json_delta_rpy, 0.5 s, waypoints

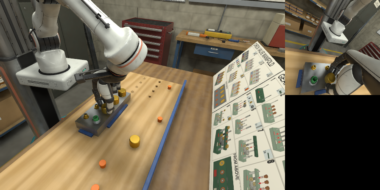R 501 -304 80, 1 0 -100, -68 74 -1, 39, tips 21 36 176, 34 96 178, 9 96 178, -15 60 81, -31 58 73. Base. Camera 694 -723 454, -10 81 -58, 99 16 6

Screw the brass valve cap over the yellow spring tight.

{"arm": {"position": {"x": 0.3, "y": 2.3, "z": -0.5}, "rotation": {"roll": 0.5, "pitch": 0.6, "yaw": 61.9}, "thumb": {"thumb_x": 0.1, "thumb_y": 0.1, "thumb_z": 0.1}, "index": {"index_x": 0.0, "index_y": -0.8, "index_z": 0.0}, "middle": {"middle_x": 0.0, "middle_y": 0.6, "middle_z": 0.0}, "ring": {"ring_x": 0.2, "ring_y": -2.6, "ring_z": 9.7}, "little": {"little_x": 1.2, "little_y": -2.5, "little_z": 7.6}}}
